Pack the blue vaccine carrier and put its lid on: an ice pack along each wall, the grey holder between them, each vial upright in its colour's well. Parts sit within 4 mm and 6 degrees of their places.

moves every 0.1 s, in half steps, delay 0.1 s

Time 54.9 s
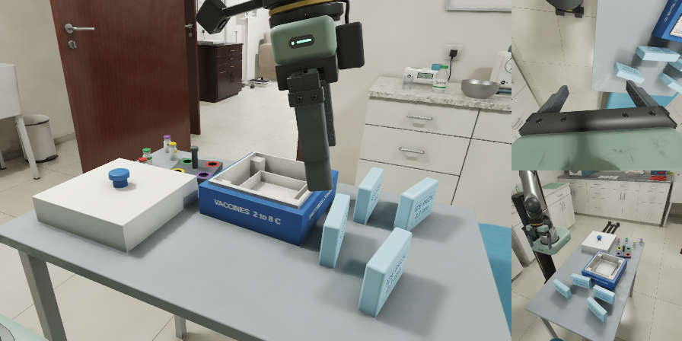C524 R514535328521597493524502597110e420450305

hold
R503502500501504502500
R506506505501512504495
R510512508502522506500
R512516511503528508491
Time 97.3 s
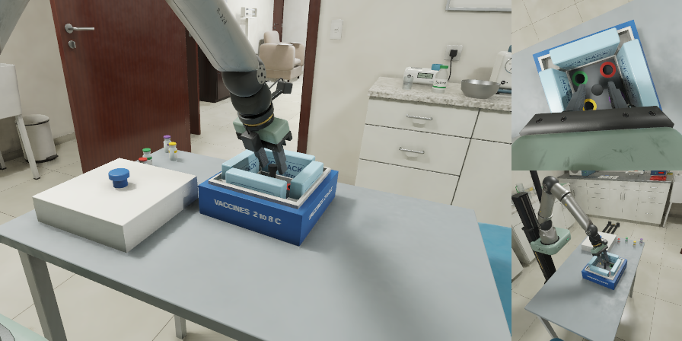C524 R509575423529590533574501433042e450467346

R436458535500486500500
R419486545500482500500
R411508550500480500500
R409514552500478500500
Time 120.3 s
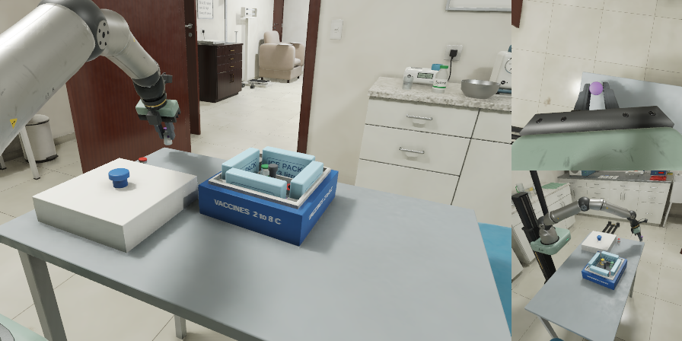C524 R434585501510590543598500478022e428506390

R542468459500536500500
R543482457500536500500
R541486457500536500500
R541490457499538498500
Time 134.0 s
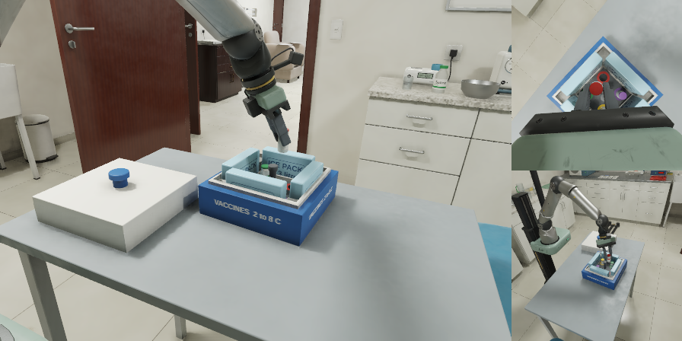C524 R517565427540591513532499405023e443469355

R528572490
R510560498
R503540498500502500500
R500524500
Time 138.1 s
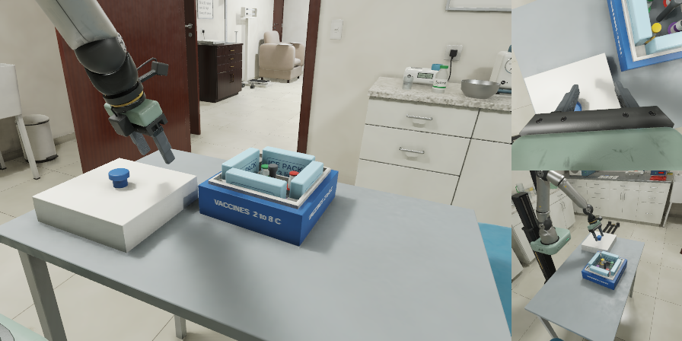C524 R446569415523592532582500443066e421454330

R419508489498480501500
R445514492498486501500
R473518497
R492516499498498501500
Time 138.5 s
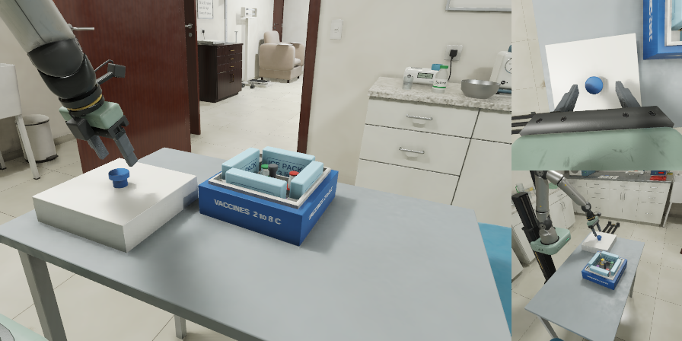C524 R428571412517592535590499456069e417453328

R500510500
hold
hold
hold
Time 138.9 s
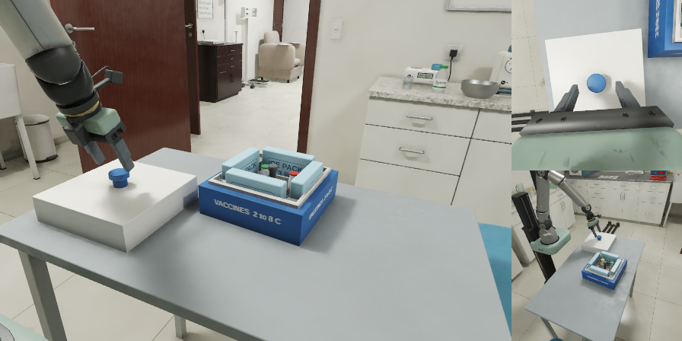C524 R427573412517593534590500457069e417454330

R502518506503500500500
R504536512
R504540512
R504532509
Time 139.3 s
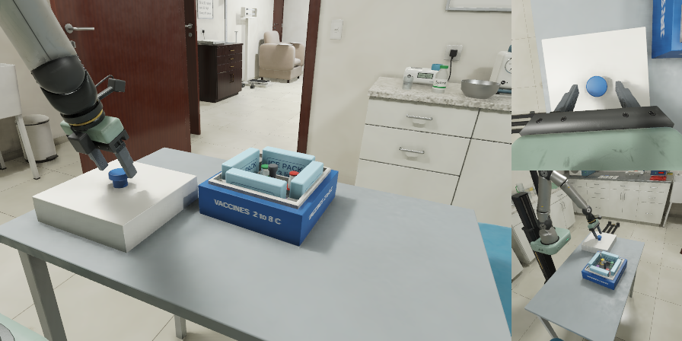C524 R427578414516592535590500457069e417455334

R505520507
R503510505
hold
hold
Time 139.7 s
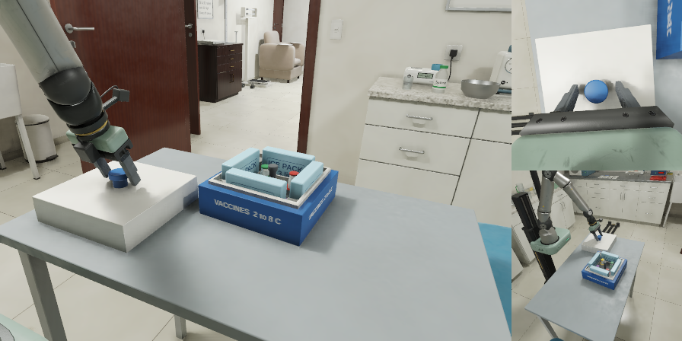C524 R428582415516592535590500457069e416457339

hold
R500500500500500500460
R500502500500500500460
R500502500500500500460
R500500500500500500460
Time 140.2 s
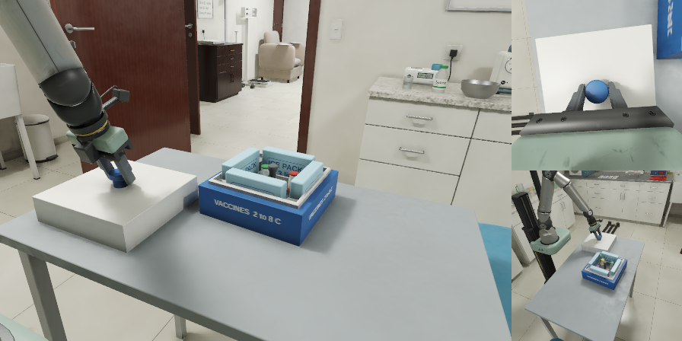C524 R428582415516592535590500457041e416457339

R500500500500500500490
R500500500500500500490
R500500500500500500490
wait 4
R500478500
R500452500
R504424499
R508406501
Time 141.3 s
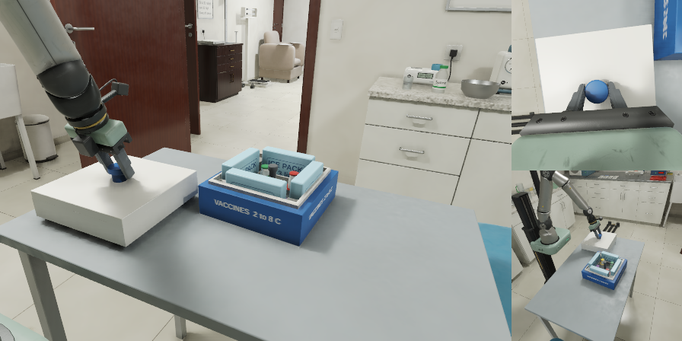C524 R428577415516592535590500457041e417455335

R524402503
R545410505500502500500
R569430508
R587452510500502500500
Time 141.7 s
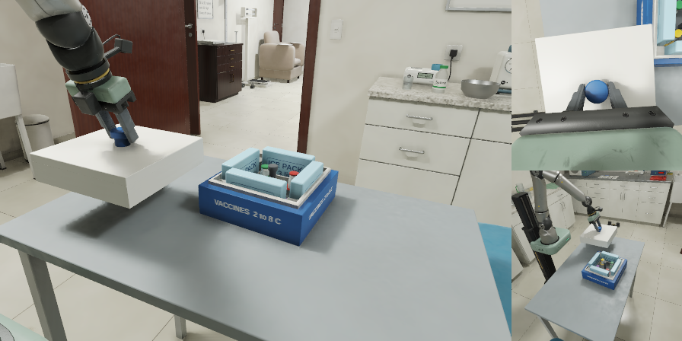C524 R434557416517592535590500456041e419452321

R598474512500504500500
R603488511
R605494510502504499500
R605496510
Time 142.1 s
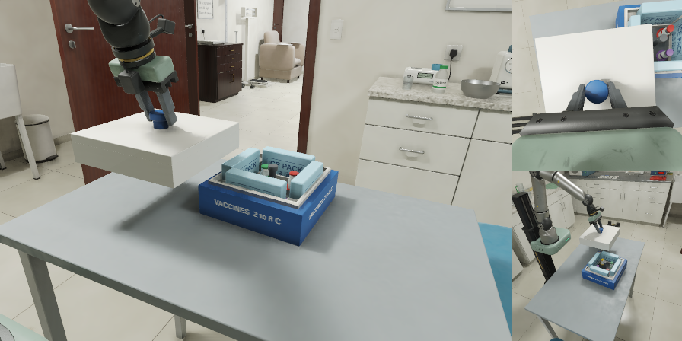C524 R455550418517593534589500455041e422452322

R605498510
R603498508500504500500
R603498508
R605498510500504497500
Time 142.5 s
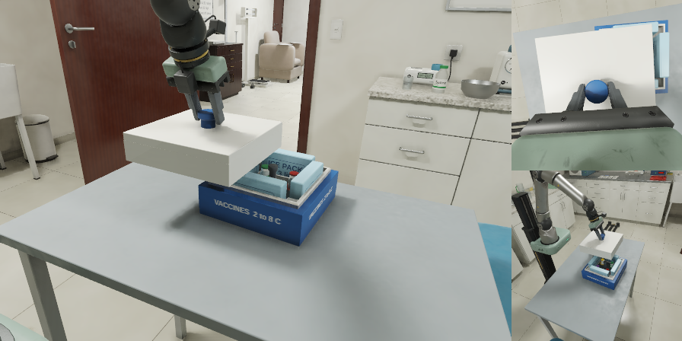C524 R478550420517592534588501453041e430454329

R605498510
R599498509500502500500
R583502507500502500500
R562508505502504499500
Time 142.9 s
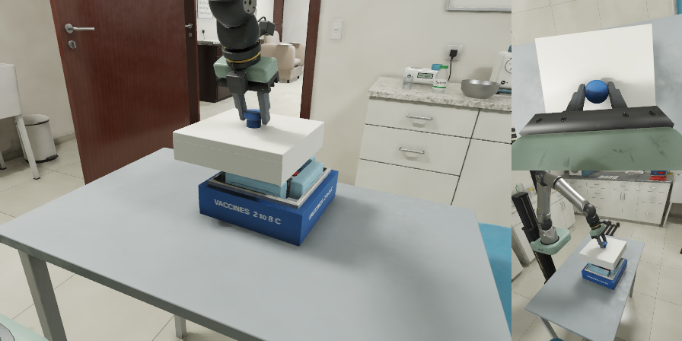C524 R501550422518593533587500451041e441459337

R534512503
R513514501
R503510500
R500504500
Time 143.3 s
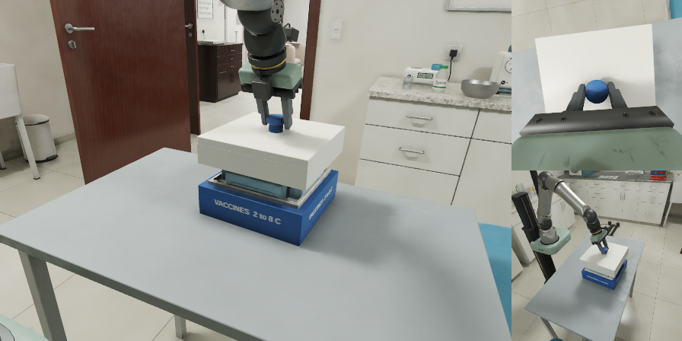C524 R510553423519592534587500450041e446462340

R497502500
R497500500
hold
hold
